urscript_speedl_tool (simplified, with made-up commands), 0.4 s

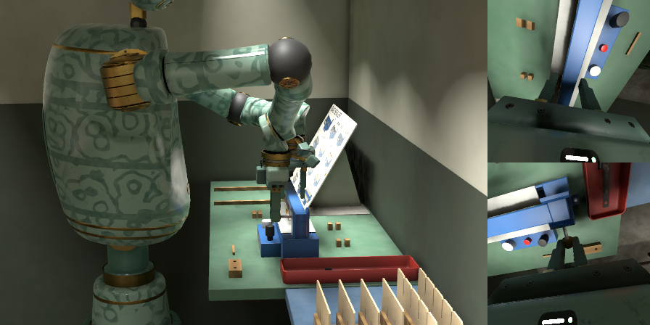R 66 487 1665, -3 100 0, 5 0 -100, 16. L 118 484 1846, 0 100 0, -100 0 -4, 40. Base. Camera 1425, 0 21 98, 100 1 0

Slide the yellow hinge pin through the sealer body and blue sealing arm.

right: speedl(in_tool([0.025, 0.000, 0.000, 0.00, 0.00, 0.00]), a=5)
right: rq_move(255)
left: speedl(in_tool([0.000, 0.001, -0.024, 0.00, 0.00, 0.00]), a=5)
left: rq_move(161)
set_base([0.000, 0.000, 0.000])
